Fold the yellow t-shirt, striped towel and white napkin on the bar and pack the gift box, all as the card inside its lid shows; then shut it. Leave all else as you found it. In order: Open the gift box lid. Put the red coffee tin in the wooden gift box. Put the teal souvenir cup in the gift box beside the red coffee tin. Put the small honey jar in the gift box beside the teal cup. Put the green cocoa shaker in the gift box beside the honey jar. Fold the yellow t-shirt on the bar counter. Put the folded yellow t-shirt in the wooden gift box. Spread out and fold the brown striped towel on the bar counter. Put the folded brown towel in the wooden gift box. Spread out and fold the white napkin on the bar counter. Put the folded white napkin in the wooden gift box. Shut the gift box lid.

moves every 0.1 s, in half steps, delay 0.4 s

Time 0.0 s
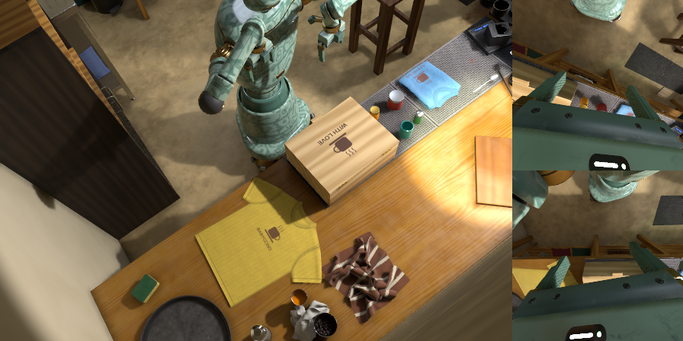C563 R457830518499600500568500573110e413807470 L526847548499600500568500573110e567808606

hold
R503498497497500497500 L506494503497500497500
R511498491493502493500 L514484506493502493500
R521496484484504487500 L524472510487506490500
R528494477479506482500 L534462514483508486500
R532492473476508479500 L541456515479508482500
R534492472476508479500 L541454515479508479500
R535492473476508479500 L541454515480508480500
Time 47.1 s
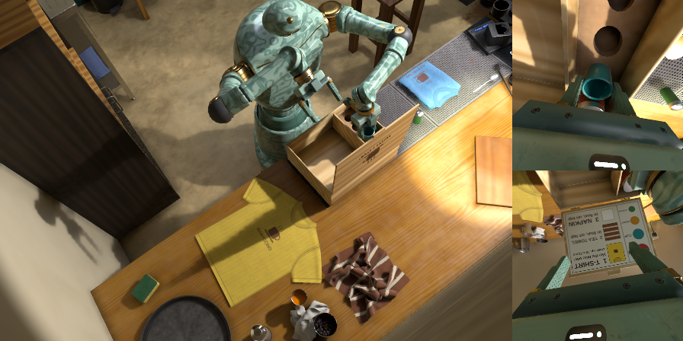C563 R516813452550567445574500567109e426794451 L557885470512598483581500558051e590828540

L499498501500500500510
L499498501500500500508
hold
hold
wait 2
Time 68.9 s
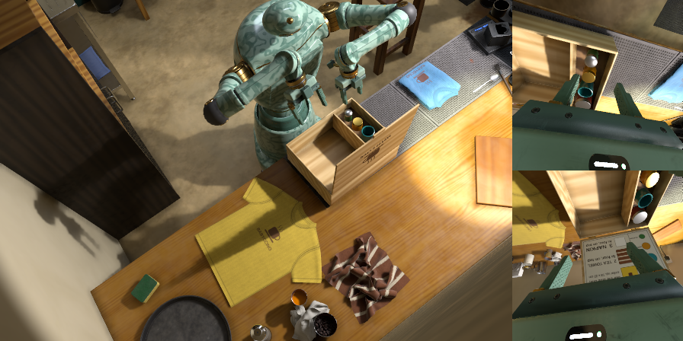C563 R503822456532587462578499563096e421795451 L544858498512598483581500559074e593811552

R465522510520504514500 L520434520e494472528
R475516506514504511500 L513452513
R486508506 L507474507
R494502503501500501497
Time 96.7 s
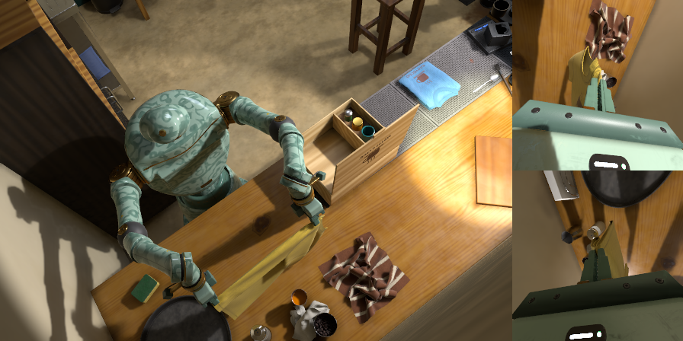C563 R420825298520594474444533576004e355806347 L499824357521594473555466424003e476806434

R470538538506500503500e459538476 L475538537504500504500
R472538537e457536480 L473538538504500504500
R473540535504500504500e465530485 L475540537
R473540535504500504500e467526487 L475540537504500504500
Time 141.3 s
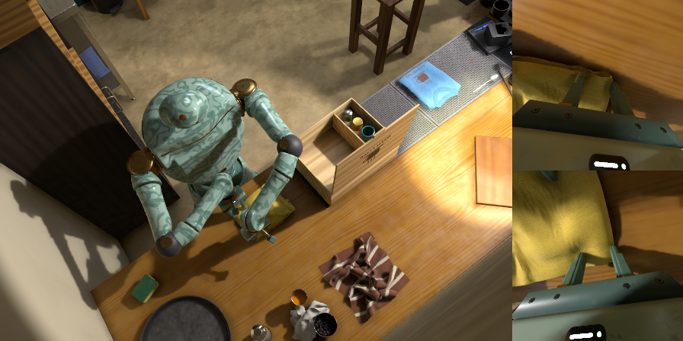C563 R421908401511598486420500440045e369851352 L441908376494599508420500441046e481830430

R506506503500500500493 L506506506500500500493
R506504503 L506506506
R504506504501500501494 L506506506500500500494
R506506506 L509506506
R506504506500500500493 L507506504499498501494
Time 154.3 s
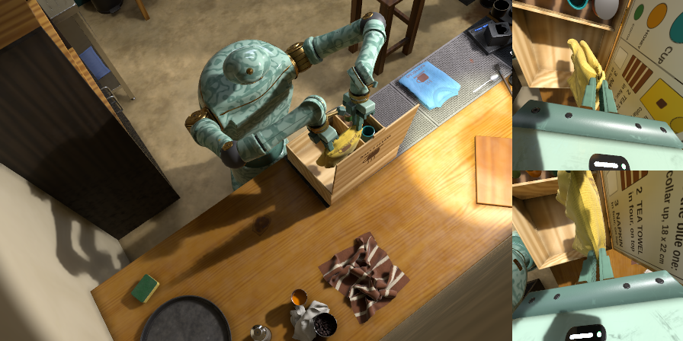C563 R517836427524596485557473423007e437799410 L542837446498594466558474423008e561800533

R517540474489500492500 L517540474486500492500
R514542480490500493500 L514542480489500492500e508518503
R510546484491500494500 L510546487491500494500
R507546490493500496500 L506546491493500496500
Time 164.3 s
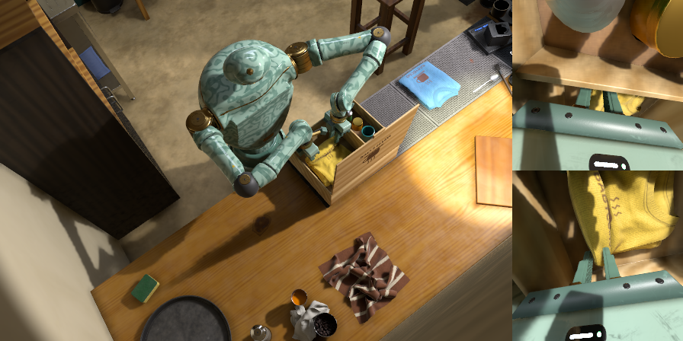C563 R497897453513599501560493420033e440839400 L523897472487597481560493420033e570826540

R497442503e499472501 L497442503
hold
hold
hold
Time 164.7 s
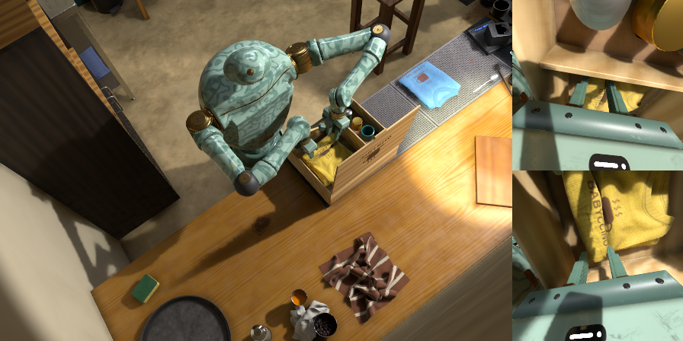C563 R496891455513599501560493420034e441836400 L522890474486597481559493420034e570825543

hold
L499498501
R499492499 L500492500
R499476499 L501476499
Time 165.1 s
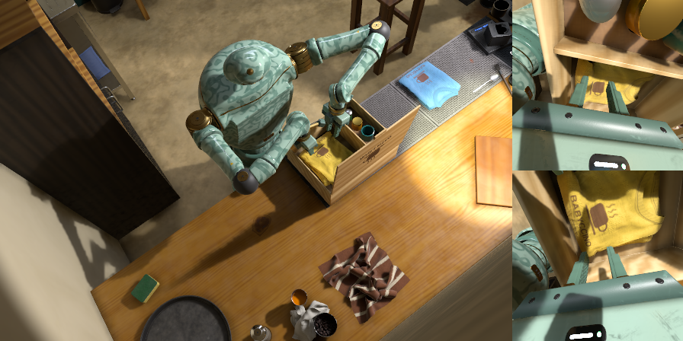C563 R496886455513599501560493420034e441832401 L522886474486597481560493420034e569822544

R500456497 L501456499
R501436496499498501500 L503434497
R500424492 L507424496e490468507
R497420489499500501500 L510422496e489464509
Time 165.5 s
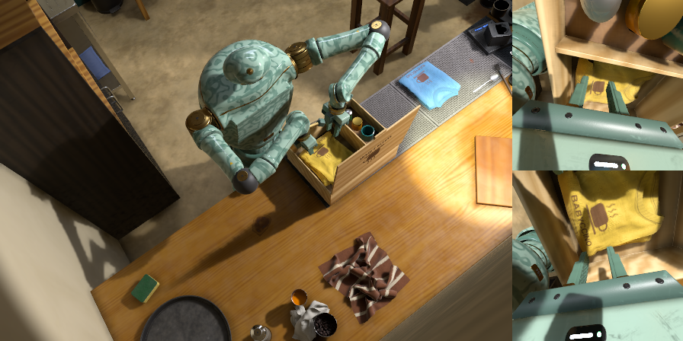C563 R496885455513599501559493420034e440832401 L522885474486597481560493420034e569822544

R493422482497500503503 L514422494501500501503
R489424475496500504500 L518424493
R484426468496500504504 L523426494
R484426465496500504500 L523426494
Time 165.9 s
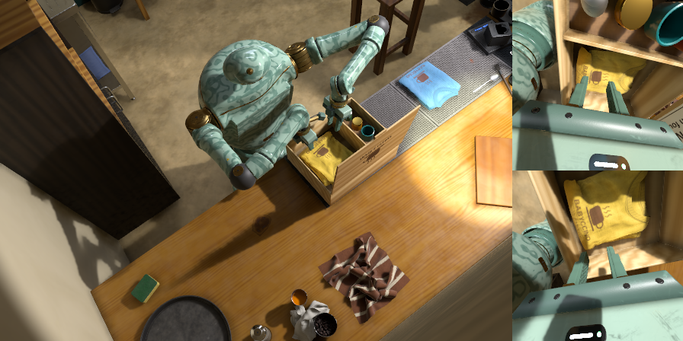C563 R496871454512599500560493420034e440824401 L523871474486597481560492420034e568817546

R486434469497500506500 L520434494500500500503
R490448476 L516448496
R493466484497502503500 L511466497
R496484493 L507484499
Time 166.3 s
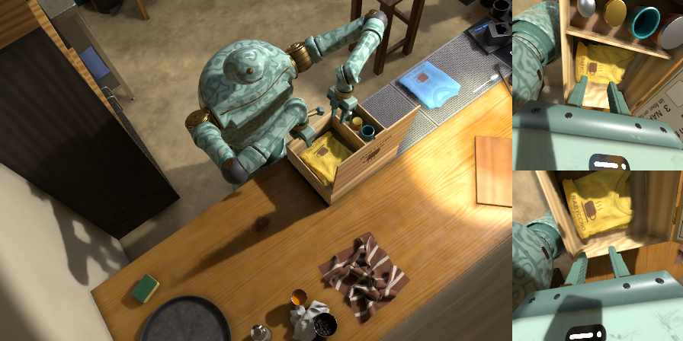C563 R494855448510600498560492420039e435813402 L527855472486597481560493420037e566811547

R499496499499500501500
L499500501
hold
hold
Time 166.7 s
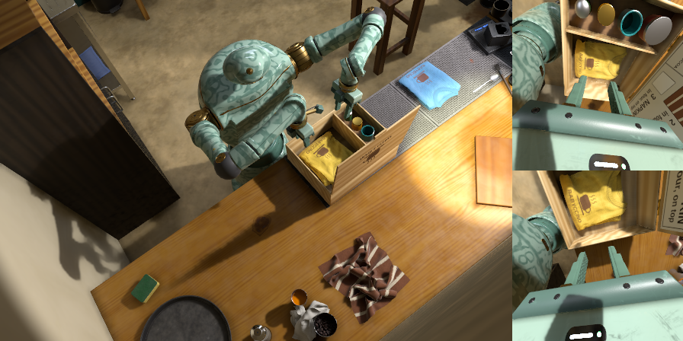C563 R492846443507600496560493420039e431804403 L530846471485597481560493420040e564808547

R490500487499494499500
R479502470497486500500
R464504453494476500500
R457506441493470501500
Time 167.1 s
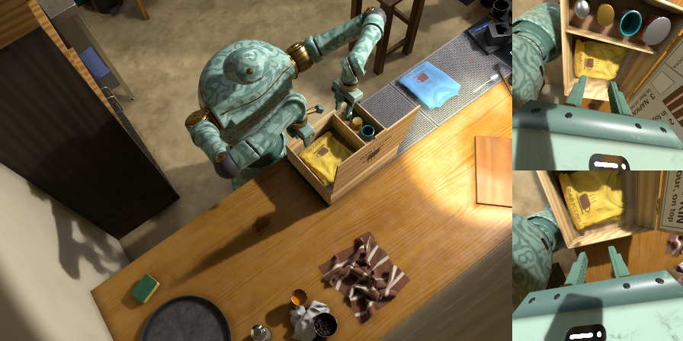C563 R492846443507600496560493420039e431804403 L530846471485597481560493420040e564808547

R452506435490468501500
R453506434490468501500
R453506434490466501500
R456508434492466503500
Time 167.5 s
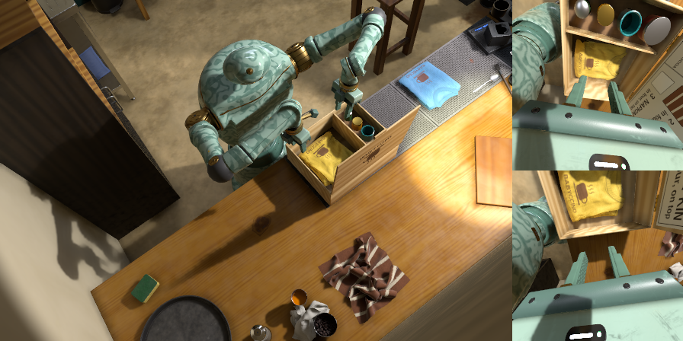C563 R487846436508600494569491429039e425804400 L530846471485597481560493420040e564808547

R467514431492468503500
R483520429490468501500
R495526428489468500500
R498528428487468501497
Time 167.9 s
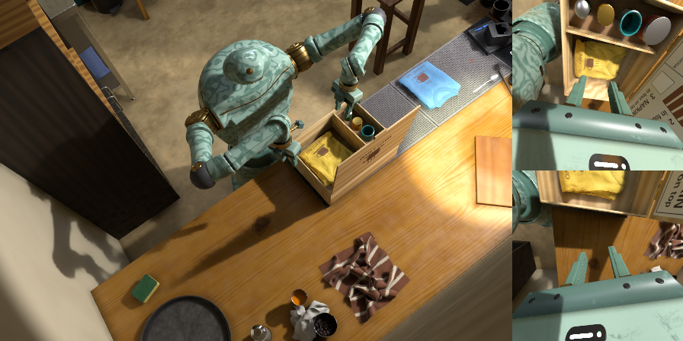C563 R478848422509599490584487448039e411804395 L530846471485597481560493420040e564808547

R497526429487468501500
R497526429490468501500
R497526429490468501500
R497528429489468500500
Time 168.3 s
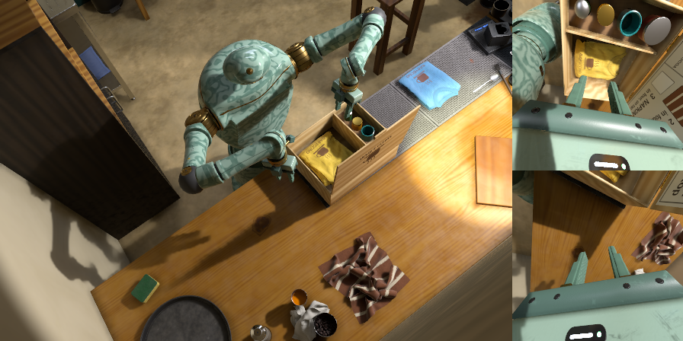C563 R475853406510598485594486470039e401807393 L530846471485597481560493420040e564808547

R497526429489468500500
R500526429489468500500
R515530433487470501500
R531534438486470503500
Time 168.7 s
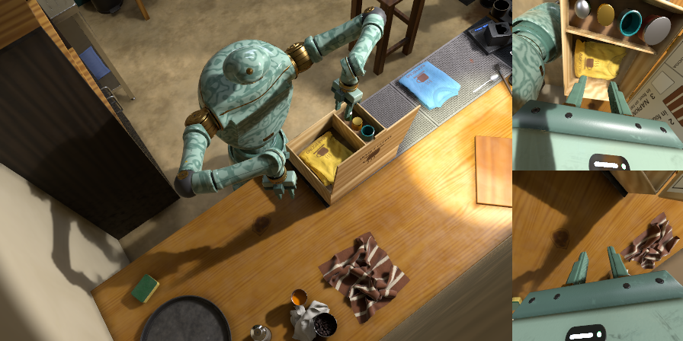C563 R474859391513597481599486494036e396810391 L530846471486597481560493420040e564808547

R541534442484470504500
R544536442483468503500
R544536442484468501500
R544536442484470501500
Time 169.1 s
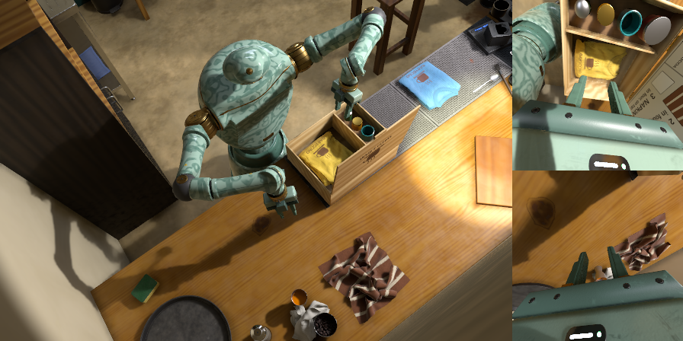C563 R476865377517596477598487518036e393814390 L530845471486597481560493420040e564808547

R544536442484470501500
R544534445484472501500
R537528455487476501500
R528520469490482501500
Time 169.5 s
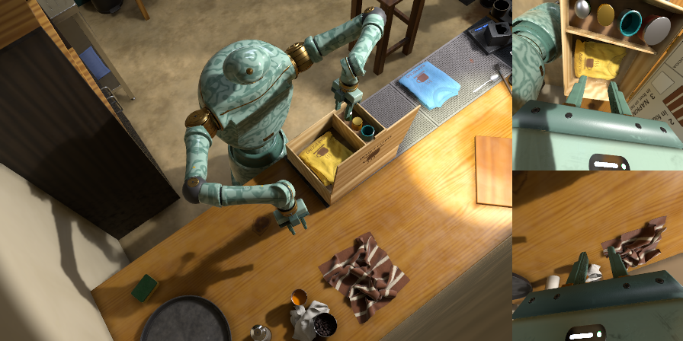C563 R485873364521594471591493541036e400818389 L530846471486597481560493420040e564808547

R515508484
hold
R501498501499500499500
hold
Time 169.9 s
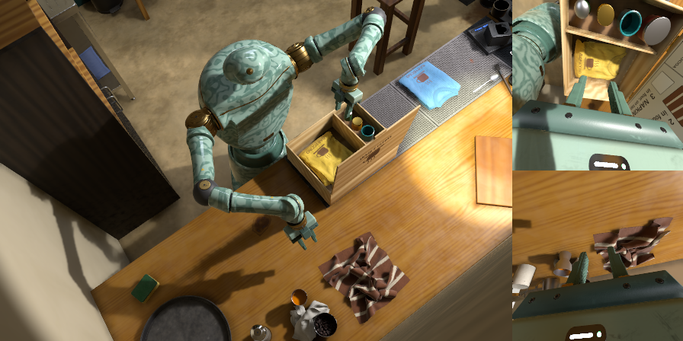C563 R493880354524591467582499558036e408824389 L530846471486597481560493420040e564808547

R500502500
R504512496
R511524489
R518540479
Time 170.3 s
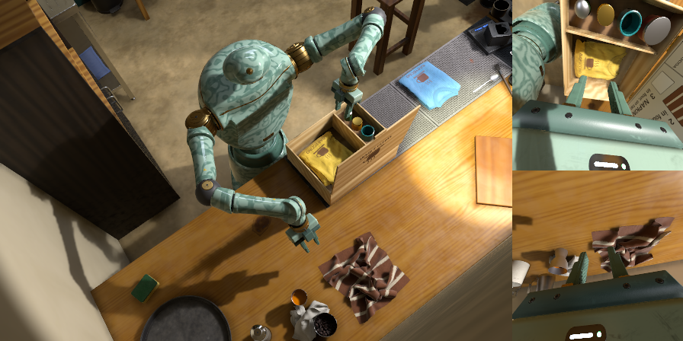C563 R494881352525591466580500560036e410825389 L530846471486597481560493420040e564808547

R523554472
R524562470501500501500
R524560470
R524562470
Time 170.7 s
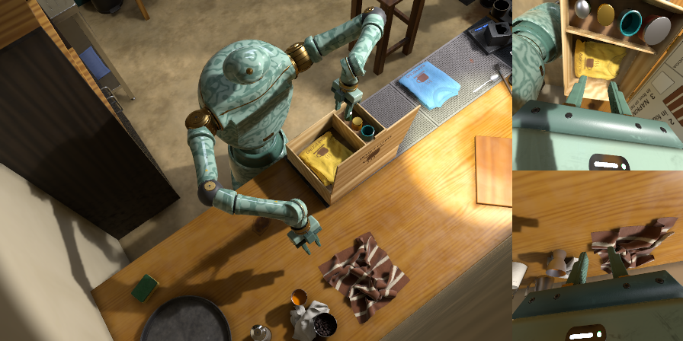C563 R496884351525591466580500560036e412826389 L530846471486597481560493420040e564808547

R520560474
R513552482
R507538487
R503520494
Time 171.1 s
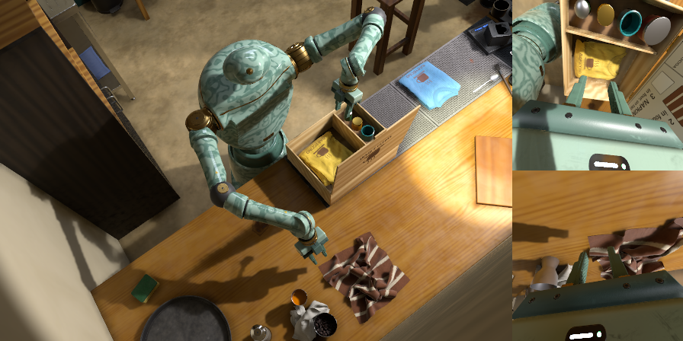C563 R501897344524591467580500560036e420834390 L530846471486597481560493420040e564808547

R501506499
hold
hold
R500500500
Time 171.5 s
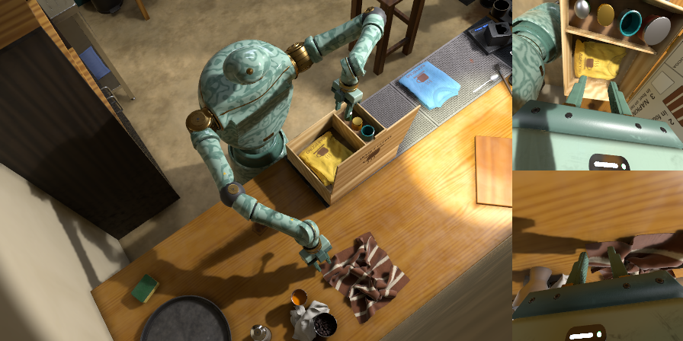C563 R504907341524591467580500560036e427842393 L530846471486597481560493420040e564808547

R501506499
R504514496
R503514494
R501508496
R500508500501500499497
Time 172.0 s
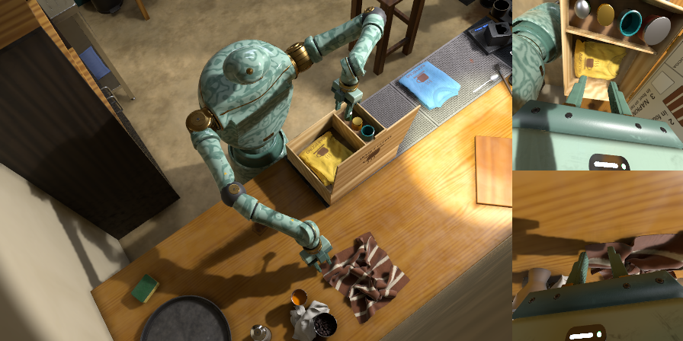C563 R504908341525591467580500560036e428843393 L530846471486597481560493420040e564808547

hold
R499506501
R499506501501500501496
R501506501
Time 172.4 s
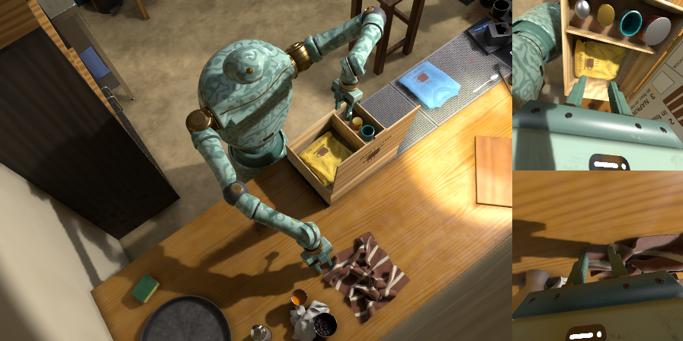C563 R505909340525591466580500560035e430844395 L530845472486597481560493420040e564808547

R504506504500500500493
R506506506
R504506507500500500494
R507506507
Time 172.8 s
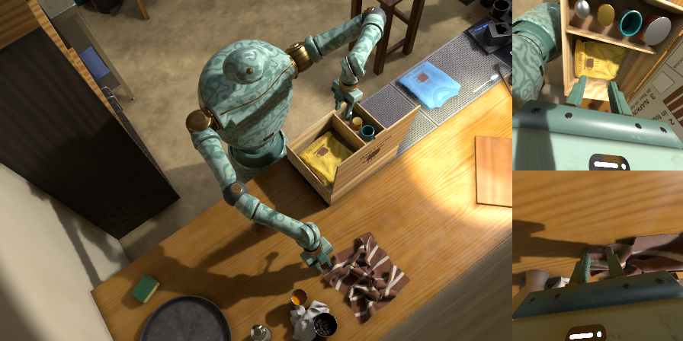C563 R505909340525591467580500560029e430844394 L530846472486597481560493420040e564808547

R507506507503500500491
R509508508503500500491
R510508510
hold
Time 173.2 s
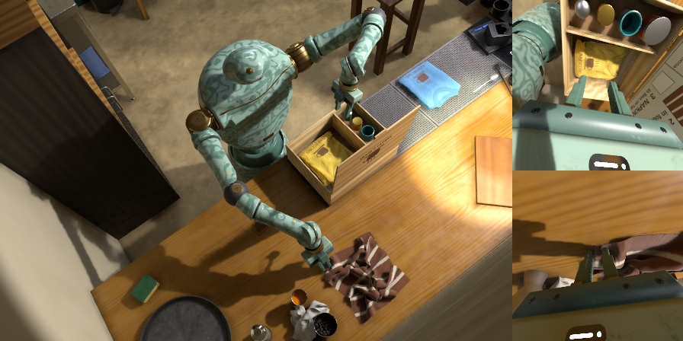C563 R506909341525591466580500560017e430844395 L530846471486597481560493420040e564808547

R503506506
hold
R500508503
hold
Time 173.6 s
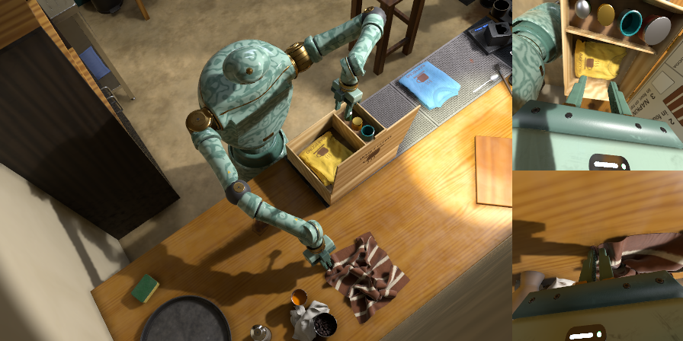C563 R507909342525591467580500560007e432845396 L530845472486597481560493420040e564808547

hold
R496494504
R490486513503500503500
R479478521503500503495
R466476531
R456478536501500501500
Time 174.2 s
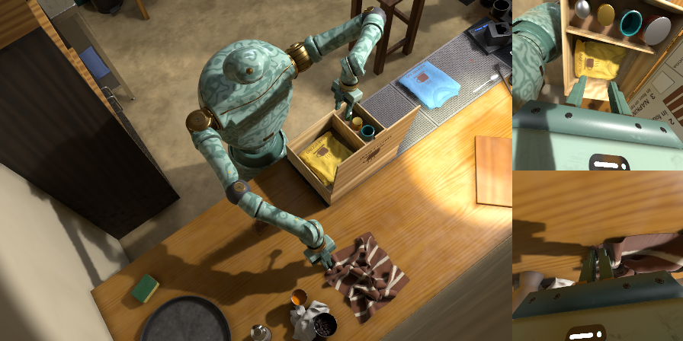C563 R508909342525591467580500560007e432845396 L530845472486597481560493420040e564808547

R455480537503500503500
R453486536506500503500
R451492536506498503500
R448496533506500503500
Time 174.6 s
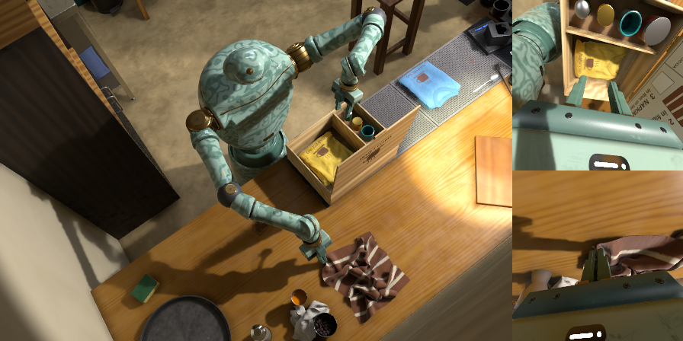C563 R503905347524592468580500560002e425840392 L530845471485597481560493420040e564808547

R448498533504500504500
R449496531504500504500
R449496531506500506500
R448498533507500504500
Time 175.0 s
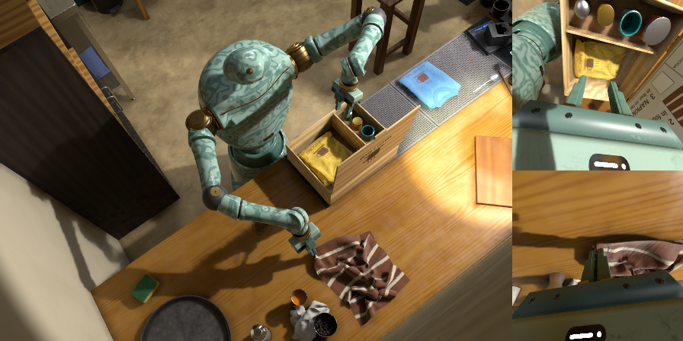C563 R493903354523593470580500560002e413836388 L530846471485597481560493420040e564808547

R451498533506500503500
R449498534504500504500
R451498533506500506500
R449498531506500506500
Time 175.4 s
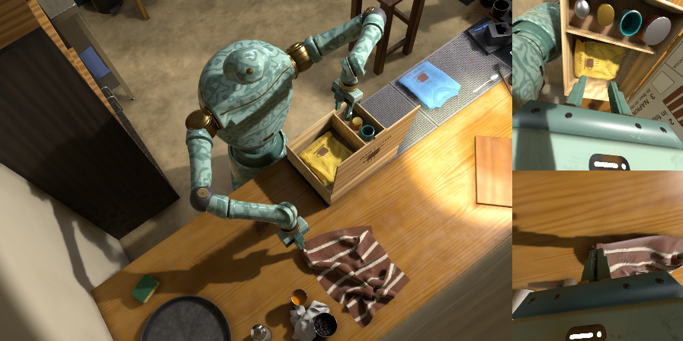C563 R482902360520594473580500560002e403833387 L530846471485597481560493420040e564808547

R449498531506500503500
R449498531506500503500
R446498528504500504500
R446498526506500506500
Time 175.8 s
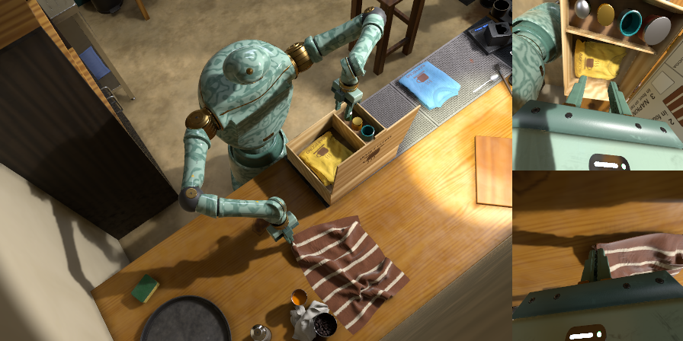C563 R472902366517596477580500560002e393831387 L530846471485597481560493420040e564808547

R446500523
R445500521504500504500
R444498520504500504500
R445498521507498504500
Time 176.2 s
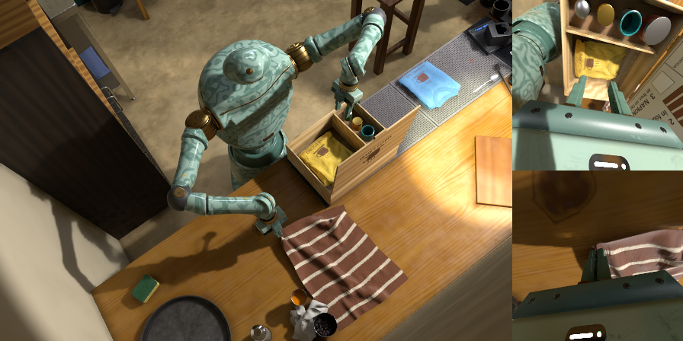C563 R461902372515597480580500560002e383831388 L530846471485597481560493420040e564808547

R445500521507500504500
R445500521504500504500
R445500519504500504500
R445500519504500504500
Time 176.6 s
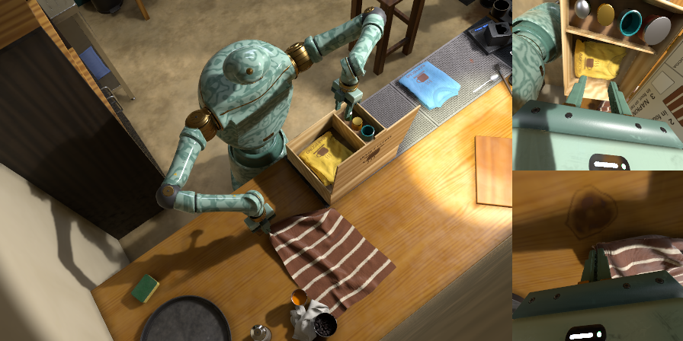C563 R449901377513598483580500560002e373830390 L530846471485597481560493420040e564808547

R446500520504500504500
R456498519503500503500
R469498514503500503500
R484500507
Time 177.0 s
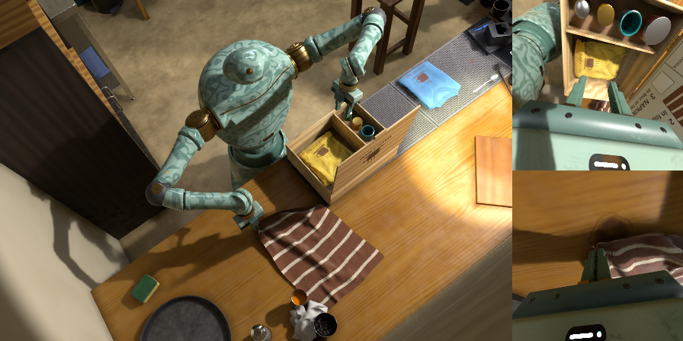C563 R438902381510599487580500560002e363831394 L530846471485597481560493420040e564808547

R494500503501500501500
hold
hold
hold
